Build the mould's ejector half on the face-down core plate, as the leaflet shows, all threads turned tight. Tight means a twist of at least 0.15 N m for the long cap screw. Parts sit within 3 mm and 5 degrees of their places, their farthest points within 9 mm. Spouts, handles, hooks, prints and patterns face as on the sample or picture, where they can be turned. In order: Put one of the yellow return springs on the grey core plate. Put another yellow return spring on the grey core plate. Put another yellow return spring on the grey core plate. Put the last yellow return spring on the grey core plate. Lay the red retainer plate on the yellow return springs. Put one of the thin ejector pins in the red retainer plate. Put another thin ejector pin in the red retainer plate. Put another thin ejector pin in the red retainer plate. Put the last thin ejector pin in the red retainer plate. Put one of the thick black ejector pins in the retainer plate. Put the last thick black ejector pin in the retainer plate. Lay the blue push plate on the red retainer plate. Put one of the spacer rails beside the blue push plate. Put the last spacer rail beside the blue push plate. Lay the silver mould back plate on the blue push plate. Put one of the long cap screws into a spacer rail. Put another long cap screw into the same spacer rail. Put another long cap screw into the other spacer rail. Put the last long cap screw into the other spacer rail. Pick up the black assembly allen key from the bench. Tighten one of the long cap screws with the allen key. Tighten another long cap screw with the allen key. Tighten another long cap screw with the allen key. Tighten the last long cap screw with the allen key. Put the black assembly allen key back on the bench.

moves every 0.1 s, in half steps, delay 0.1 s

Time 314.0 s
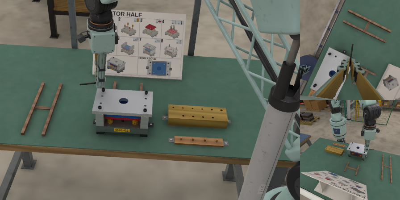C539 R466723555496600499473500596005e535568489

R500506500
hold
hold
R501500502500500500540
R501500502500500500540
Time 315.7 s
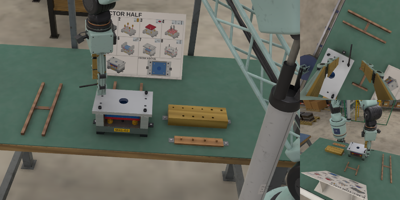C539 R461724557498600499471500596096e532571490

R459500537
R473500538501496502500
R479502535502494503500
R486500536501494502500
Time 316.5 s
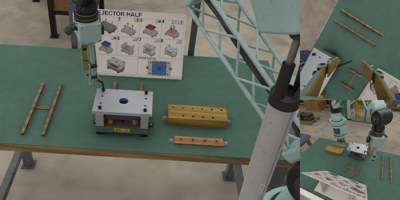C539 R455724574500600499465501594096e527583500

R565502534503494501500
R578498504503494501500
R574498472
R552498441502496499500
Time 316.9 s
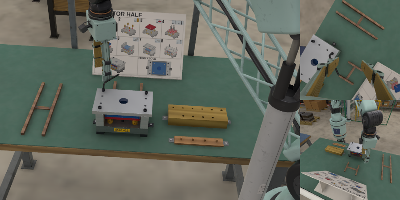C539 R469724576499600500461500592096e536577501

R523500423501494497500
R486500418499494498500
R455500429498494497500
R428500458498494497500
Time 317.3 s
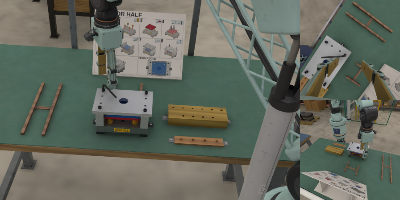C539 R470724562499600501458499591096e537570494

R414500487498494497500
R421502527497496499500
R439504555498496501500
R472502576499494503500
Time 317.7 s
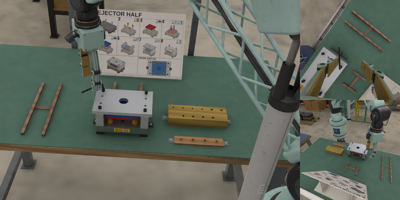C539 R453724563501600500454501589096e526579494

R502502581499494503500
R539502570500494504500
R565502546502496503500
R577498509502496503500
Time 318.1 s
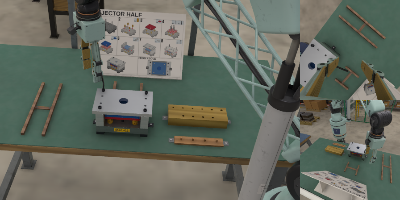C539 R459725577501600499451501587096e529583502

R576496475503494501500
R556500445502494499500
R530498423502494499500
R491500420501496497500
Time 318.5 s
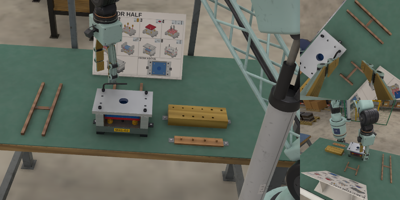C539 R471724568498600500447499585096e537572496

R461500428498496497500
R430500454498494497500
R417502483496494498500
R419502519497494499500
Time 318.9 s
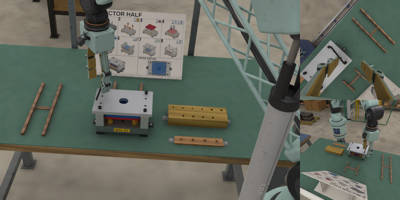C539 R459724558500600501444499583096e530572490

R435504551498494501500
R466502574
R498502582499496503500
R536502572499494503500
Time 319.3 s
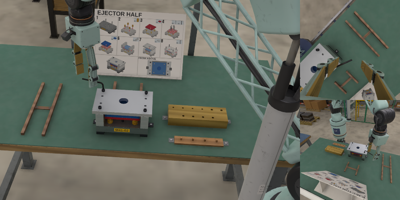C539 R451724570501600499441501581096e525584498

R563502550502494503500
R575498515504496502500
R577496482503496501500
R559500446502494499500
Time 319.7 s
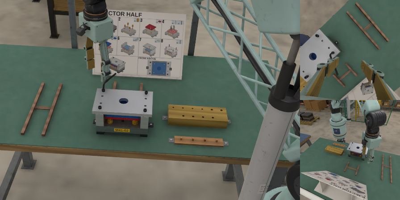C539 R465725575500600500438500579096e533578500

R536500426502494499500
R498500419499494498500
R464498424499494498500
R434500448498494497500
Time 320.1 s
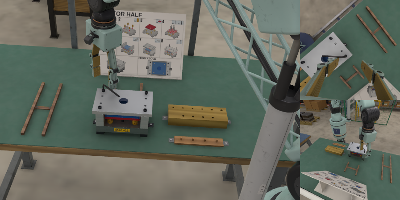C539 R468724561499600501435499576096e536570494

R419500475
R418502517497496499500
R433504547497494499500
R463502572498494501500
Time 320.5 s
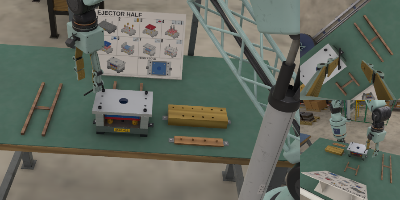C539 R451724560501600500432501573096e525579492

R494504582499494503500
R531502575
R558500554502496503500
R576498521502494503500
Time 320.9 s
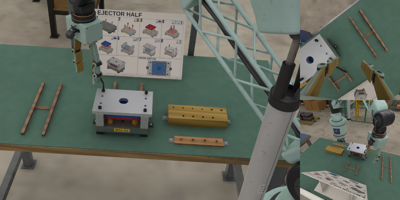C539 R455725574501600499430501571096e527584500

R578498488
R563500453502494499500
R540500429502494499500
R508498422501494497500
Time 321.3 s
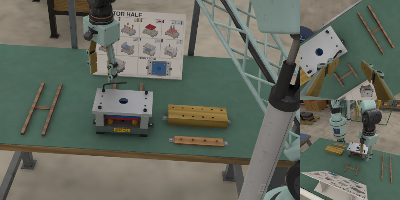C539 R467725569499600500427499568096e534576498

R483500429498496497500
R463502447498496497500
R456502463498494497500
R458498478497494499500
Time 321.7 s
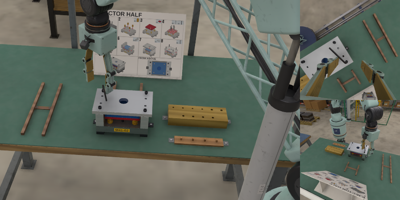C539 R463725555500600501424499565096e531570489

R459500489497494499500
R463500496498496501500
R465502499499496503500
R472500504499498503500
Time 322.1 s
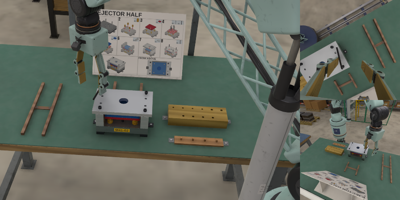C539 R457725554501600500421501561098e528573489

R475500505499498503500
R480500505
hold
hold
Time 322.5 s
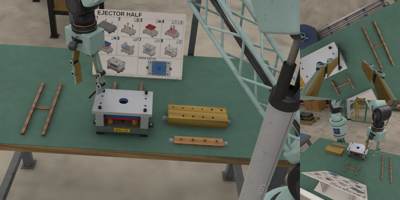C539 R454725554502600499419502559099e526575489

hold
R505502502502498503460
R525502500502490503460
R547504498501482502460
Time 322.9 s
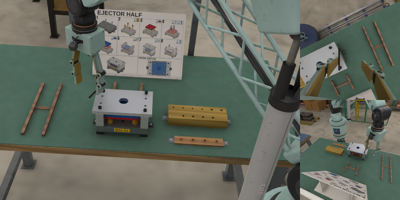C539 R456725553501600500417501556086e528573489

R561502498501476502460
R554502497498480501460
R537498497498486501460
R514500501499494498460
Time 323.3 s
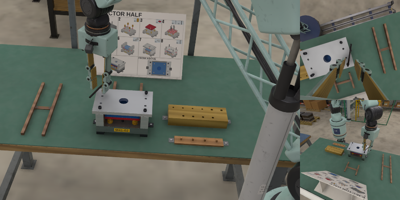C539 R466725553499600500410499544027e534568488

R504500500
hold
hold
R500488500
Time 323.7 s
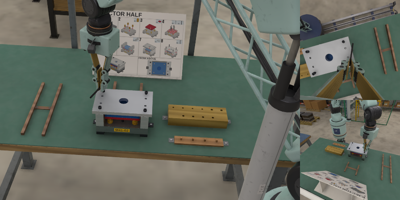C539 R467725553500600500410500543005e534568488

R500476500
R507470501501506502500
R519480501500514500500
R539490501498524501500
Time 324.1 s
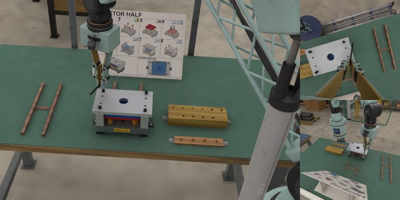C539 R469721553500600500412500547005e536565487

R554494502498532501500
R566498499498536501500
R569500500497540499500
R572498501497540499500
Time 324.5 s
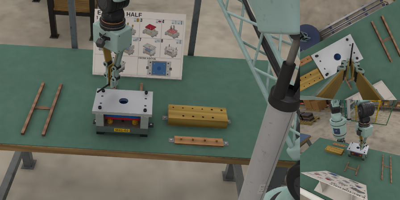C539 R481720553498600500426499568005e544560487

R572498501497540499500
R572498501497540499500
R569496500497540499500
R567498501497538499500
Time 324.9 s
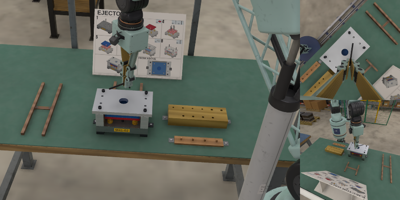C539 R494720553497600499446499584005e551556487

R564498498499536498500
R553500500499530498500
R541502500499524498500
R524506502499516498500
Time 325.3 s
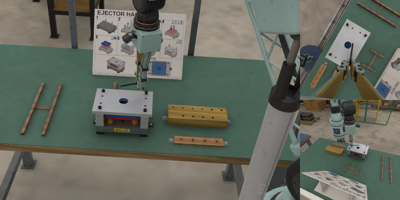C539 R507720553496600499469500595005e560552487

R512508500499510498500
hold
hold
hold
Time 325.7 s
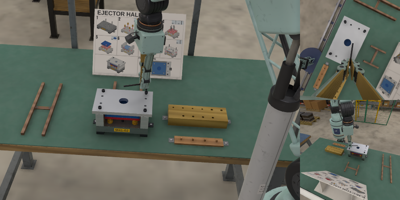C539 R508721553497600499474501596005e560552488

hold
R499504498
R499508498
R500512500
R500510500
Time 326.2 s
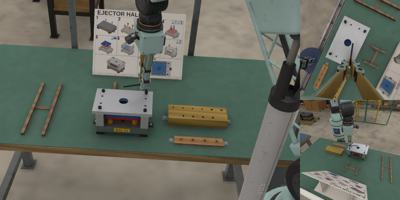C539 R508722553497600499473500596005e559553488

R500510500
R500510500
hold
hold
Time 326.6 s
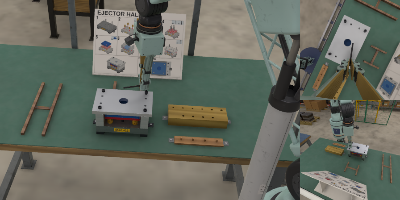C539 R508723553497600499473500596005e559553488

R500506500
R499502503
R498502501
hold
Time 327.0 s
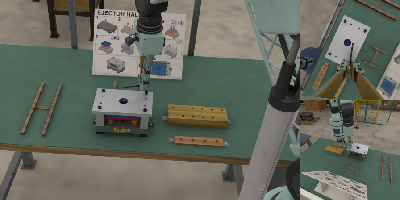C539 R508723553497600499473500596005e559553489

R500502496
hold
R503502498
hold
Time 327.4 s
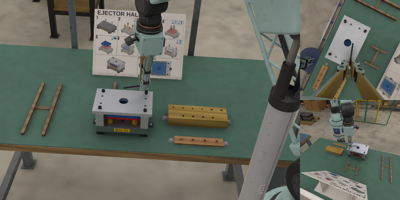C539 R508723553497600499473500596005e559553488

R502502503
R498502504
R497502502
R495502498
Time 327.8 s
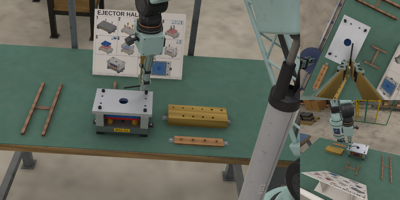C539 R508723553497600498474501596005e559553489

R498502497
hold
R502500499
R503502501
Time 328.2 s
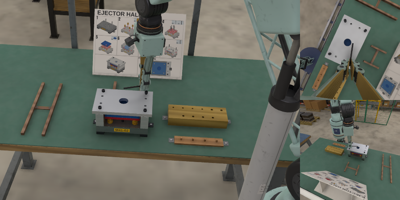C539 R508723553497600499473500596005e559553488

R501504502
R498504501
R497502499
hold
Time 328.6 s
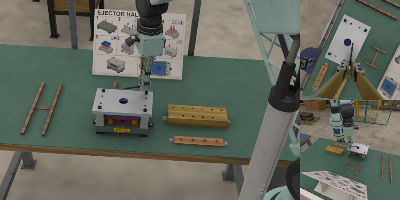C539 R508724553497600499474501596005e559553489

hold
hold
R498500501500500500540
R498500501500500500540
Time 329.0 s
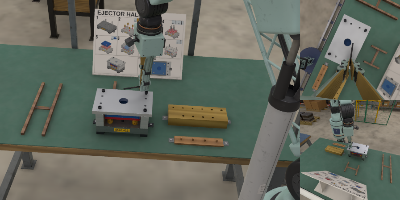C539 R508724553497600499473500596005e559553489

R498500501500500500540
R500500500501500502540
R499502498501500502540
R500500500500500500540
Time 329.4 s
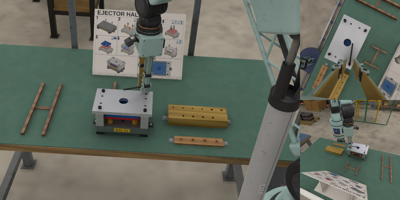C539 R508724553496600499473500596045e559553489

R500500500500500500540
R500500500500500500537
hold
hold
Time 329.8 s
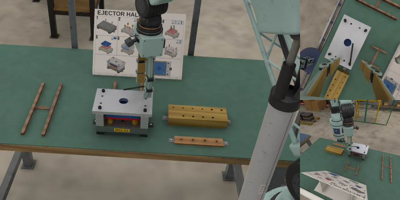C539 R508724553497600499474500596094e559553489

hold
hold
R487500505499498498500
R465498515502496495500
R450500526502496492500
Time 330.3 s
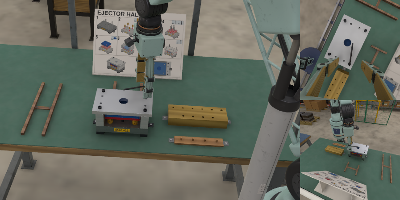C539 R506724554497600499473500596096e556555489

R453500536502496495500
R466500538502494499500
R479500535501494502500
R484500532
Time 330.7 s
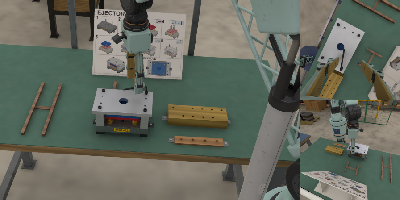C539 R498724561501600499469501595096e551560493

R488502539501496502500
R496502546501494502500
R510500554501494502500
R534500552501494502500
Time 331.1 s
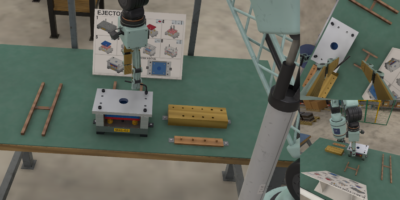C539 R496724569501600499466501594096e551564498

R556502546
R574500520503496501500
R578498488503494501500
R564500455503494501500
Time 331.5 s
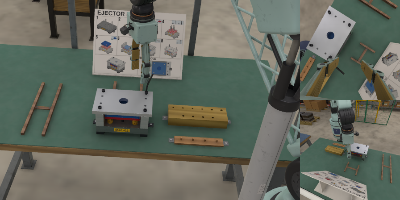C539 R508724576500600499463501593096e558562501

R540500429502494499500
R505500419501494497500
R469498421
R441500444498496497500
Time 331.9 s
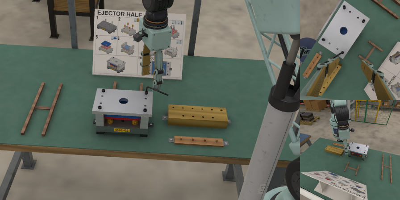C539 R514724562499600501459498591096e560554492

R420500472496494498500
R417502508496494498500
R427502541497494499500
R455502567498494501500
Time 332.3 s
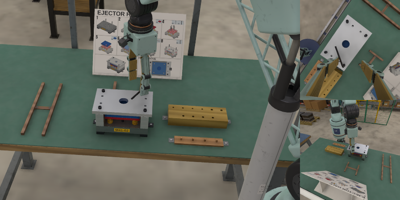C539 R499724558501600500456500590096e550560492

R488502580499494503500
R525502576500496504500
R554502559502496503500
R573500528502496503500
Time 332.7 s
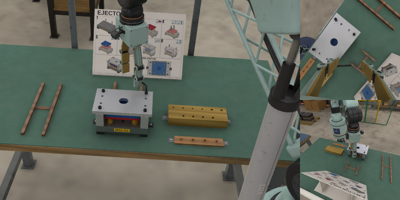C539 R498724573501600499452502588096e552565501

R578498492504494502500
R566498458503494501500
R544498431502494499500
R510500421
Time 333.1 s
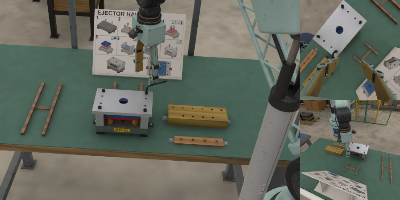C539 R512724570499600500449499586096e560558497

R475500420499496498500
R443500440498494497500
R421502466498494497500
R416502502496494498500
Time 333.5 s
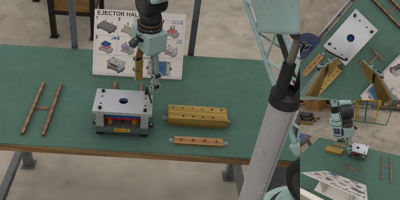C539 R506724556500600501445499584096e555556489

R424502536497494499500
R451502564498494501500
R483502579499496503500
R520502576500496504500
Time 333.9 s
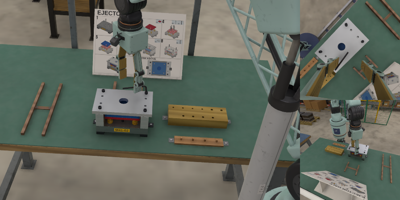C539 R493724564502600500442501582096e548564496

R552500563502494503500
R572500533502494503500
R580498499504494502500
R571500462503496501500
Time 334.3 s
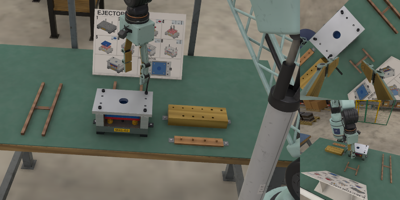C539 R504725574500600499439501579096e556563500

R547498432502496499500
R515500420501494497500
R481500419
R447500436498494497500
